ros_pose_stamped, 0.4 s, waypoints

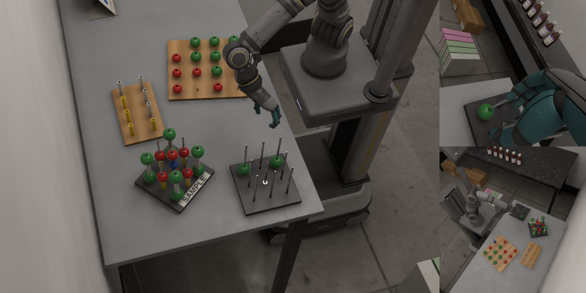R 332 219 181, -2 -1 -100, -52 85 0, 43, tips 13 12 104, 18 67 106, 3 67 106. Base. Camera 718 1083 1484, -15 -52 -84, -96 27 1
pose: {position: {x: 0.3317, y: 0.2191, z: 0.1815}, orientation: {x: 0.271, y: -0.962, z: 0.002, w: 0.011}}
gripper: {position: 0.0426}
thumb: {thumb_x: 0.0125, thumb_y: 0.0118, thumb_z: 0.1044}
index: {index_x: 0.0182, index_y: 0.0669, index_z: 0.1055}
middle: {middle_x: 0.0028, middle_y: 0.0671, middle_z: 0.1057}
base: {forward: 0.0000, left: 0.0000, turn_left: 0.000}

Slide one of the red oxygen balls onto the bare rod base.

pose: {position: {x: 0.3831, y: 0.0767, z: 0.1125}, orientation: {x: 0.112, y: -0.991, z: 0.008, w: 0.069}}
gripper: {position: 0.0420}
thumb: {thumb_x: 0.0126, thumb_y: 0.0118, thumb_z: 0.1044}
index: {index_x: 0.0181, index_y: 0.0659, index_z: 0.1055}
middle: {middle_x: 0.0038, middle_y: 0.0660, middle_z: 0.1057}
base: {forward: 0.0000, left: 0.0002, turn_left: 0.000}
